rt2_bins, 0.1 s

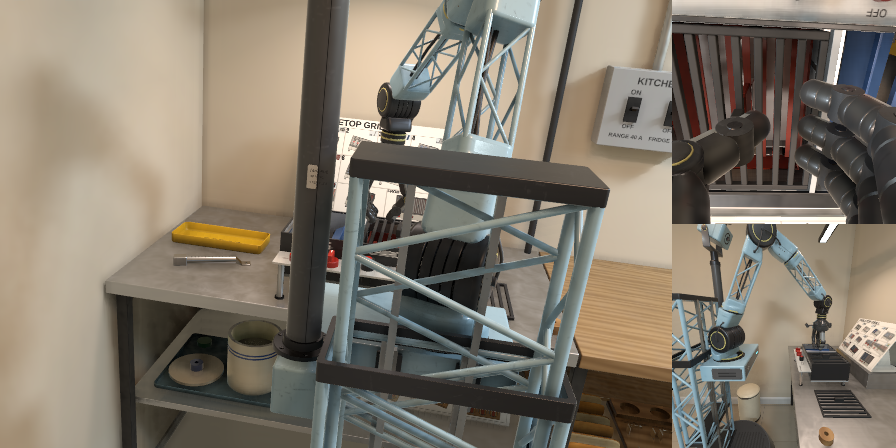R 594 141 209, 1 3 -100, 1 100 3, 22, tips 0 -24 176, 30 21 178, 0 21 178, -30 21 178. Base. Camera -841 68 671, 94 12 -33, 16 -98 8

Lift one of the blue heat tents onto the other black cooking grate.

0 126 147 125 126 128 128 219 128 128 128 128 128 128 128 128 128 128 128 128 128 128 128
